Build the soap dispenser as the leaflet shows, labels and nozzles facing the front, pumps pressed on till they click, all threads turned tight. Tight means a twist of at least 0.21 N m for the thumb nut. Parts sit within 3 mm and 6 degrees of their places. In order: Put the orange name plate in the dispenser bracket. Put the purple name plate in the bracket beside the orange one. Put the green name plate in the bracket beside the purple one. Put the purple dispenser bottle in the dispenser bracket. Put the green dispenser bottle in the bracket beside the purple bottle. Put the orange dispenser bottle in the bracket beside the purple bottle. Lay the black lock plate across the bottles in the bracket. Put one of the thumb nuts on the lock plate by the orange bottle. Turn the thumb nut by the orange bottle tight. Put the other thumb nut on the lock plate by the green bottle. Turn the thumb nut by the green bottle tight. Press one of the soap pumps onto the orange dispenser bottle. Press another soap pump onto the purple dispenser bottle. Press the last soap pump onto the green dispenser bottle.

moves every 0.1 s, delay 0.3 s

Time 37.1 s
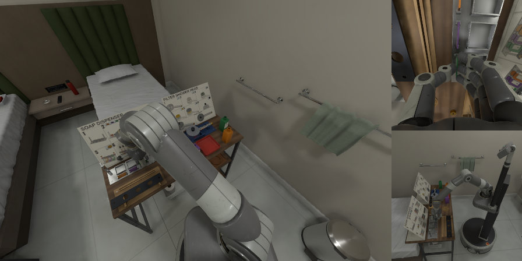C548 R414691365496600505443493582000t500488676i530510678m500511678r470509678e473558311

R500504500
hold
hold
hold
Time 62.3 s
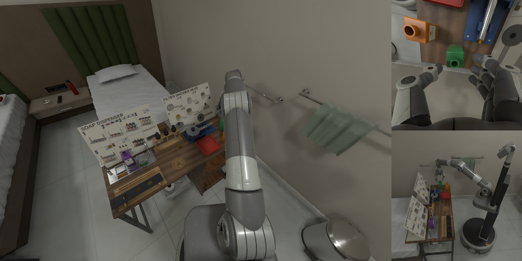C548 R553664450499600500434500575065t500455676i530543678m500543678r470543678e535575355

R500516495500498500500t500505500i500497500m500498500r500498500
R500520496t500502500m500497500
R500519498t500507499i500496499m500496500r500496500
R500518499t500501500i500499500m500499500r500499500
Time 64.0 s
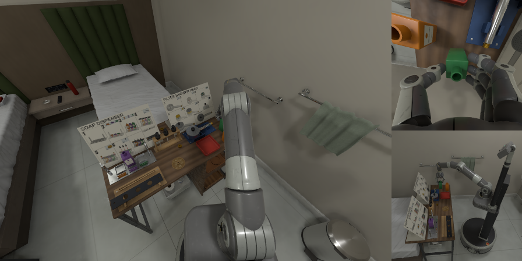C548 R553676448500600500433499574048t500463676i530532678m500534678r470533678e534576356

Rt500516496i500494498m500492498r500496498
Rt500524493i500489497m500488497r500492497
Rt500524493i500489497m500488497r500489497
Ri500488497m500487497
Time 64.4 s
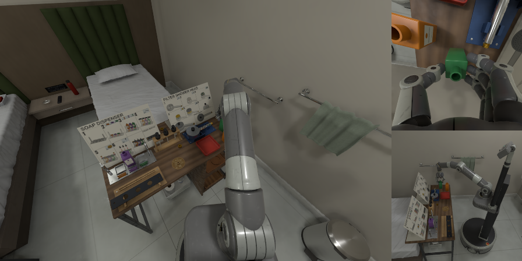C548 R553676448500600500433499574047t500463676i530530678m500533678r470531678e534576356

Rm500486497r500488497
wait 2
R499488500
R497475499
R488465494500500499500
R477462488
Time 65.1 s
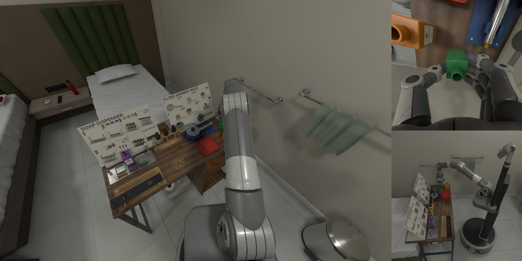C548 R553676448500600500433500574044t500466675i530530678m500533678r470531678e534577356

R467462485
R463465482499501499500e476473480
R459468481e474475478
R456470480499501500500
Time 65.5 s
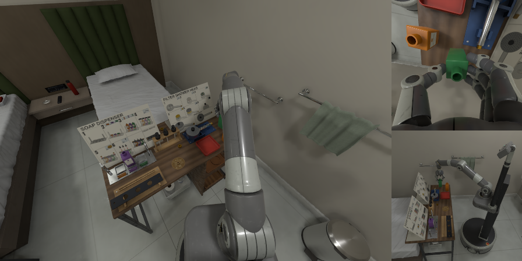C548 R548663445500600501433500574044t500466675i530530678m500533678r470531678e531568351

R456472479499501499500
R456474479499501499500
R455476479
R454477479500501500500
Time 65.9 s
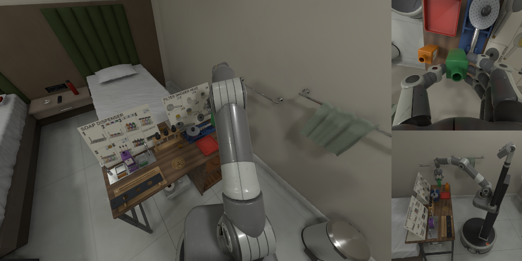C548 R531648437501600501434500575044t500466675i530530678m500533678r470531678e521556341

R454479478500502499500
R453480478
R453482478499501499500
R453483478
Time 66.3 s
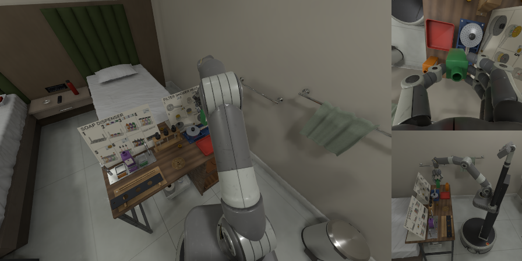C548 R508636427502600501435501576044t500466675i530530678m500533678r470531678e511546328

R452484477499501500500
R451485477499501500500
R451488477499501499500e481499486
R451489478
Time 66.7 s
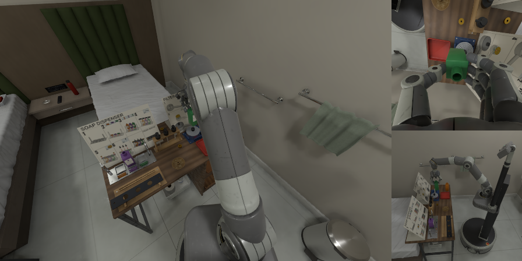C548 R490629418504600501436502577044t500466675i530530678m500533678r470531678e507543322

R450491477500502499500
R451493477
R451496477499501500500
R451498477499501500500
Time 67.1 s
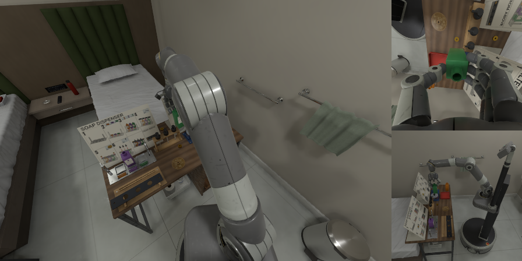C548 R468623408504600500437503578044t500466675i530530678m500533678r470531678e499542316

R451502477
R451505476500501499500
R451510477
R452515478500501500500
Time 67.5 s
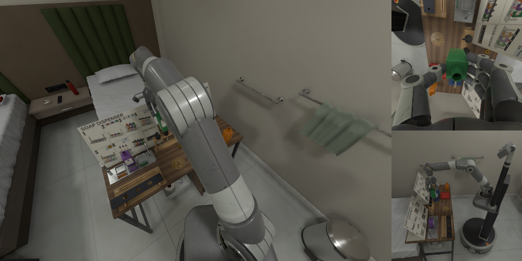C548 R444621396506600500440504580044t500466675i530530678m500533678r470531678e489544311

R455522479
R459528481500501500500
R464535483e475520497
R470542486500501500500
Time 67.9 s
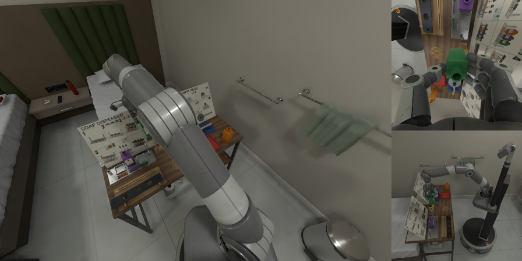C548 R425626387507600500441505581044t500466675i530530678m500533678r470531678e482549310

R477547489
R484550493500501501500
R492548497
R497543499
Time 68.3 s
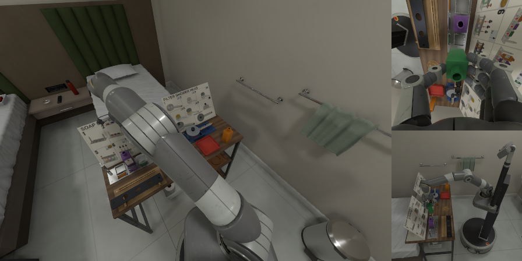C548 R409641379508600499442505581044t500466675i530530678m500533678r470531678e471558309

R500534500
R501524500500500500500
R501511500
hold
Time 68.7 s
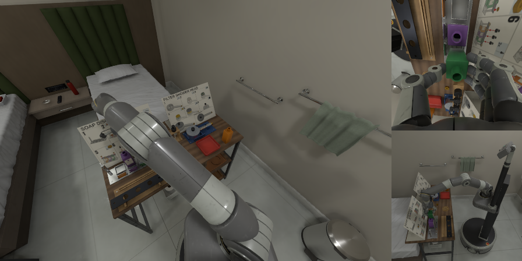C548 R404662377508600499443506582044t500466675i530530678m500533678r470531678e466566311

R501499500
hold
hold
R500502500500500501500
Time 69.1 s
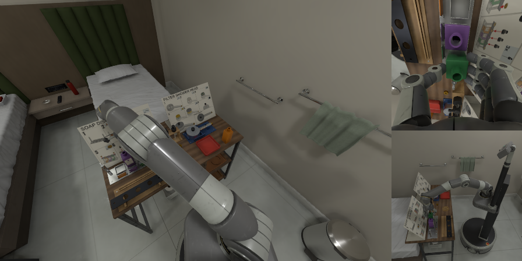C548 R404668377508600499443506582044t500466675i530530678m500533678r470531678e465568312

R500503500
R501503500501500501500
R500503500
R498502500
R497502500
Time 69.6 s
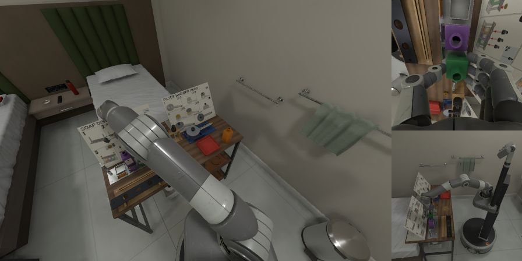C548 R404669377507600499443505582044t500466675i530530678m500533678r470531678e465568312

R499502500
R501502500500500501500
R503503500500500503500
R504504500501500504500
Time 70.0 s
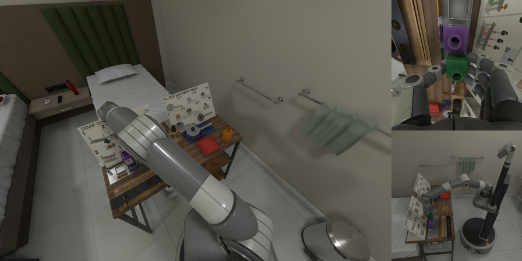C548 R403671377507600499443504582044t500466675i530530678m500533678r470531678e465568312

R505503499501500504500
R505503499501500504500
R505504499501501503500
R503503499500501502500
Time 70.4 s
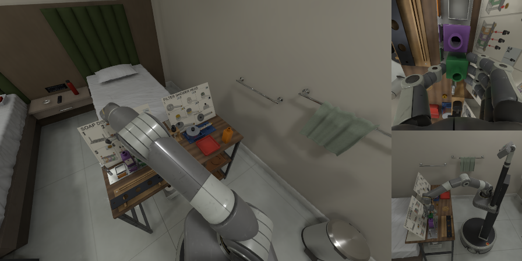C548 R404672377503600500443502582044t500466675i530530678m500533678r470531678e467565311

R501503499500500501500
hold
hold
Rt500521494r500490498
